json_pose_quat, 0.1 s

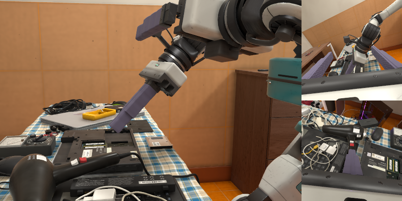R 585 92 141, 69 12 -71, 18 -98 1, 0. L 478 174 310, 23 -97 -12, -95 -19 -23, 128. Camera 607 682 293, -15 -97 -17, -99 16 0
{"right": {"position": [0.585, 0.092, 0.141], "rotation": [0.030, -0.921, -0.085, -0.378], "gripper": 0.000}, "left": {"position": [0.478, 0.174, 0.310], "rotation": [0.350, 0.530, -0.530, 0.562], "gripper": 0.128}}

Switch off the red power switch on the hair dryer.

{"right": {"position": [0.586, 0.095, 0.140], "rotation": [0.034, -0.922, -0.085, -0.376]}}
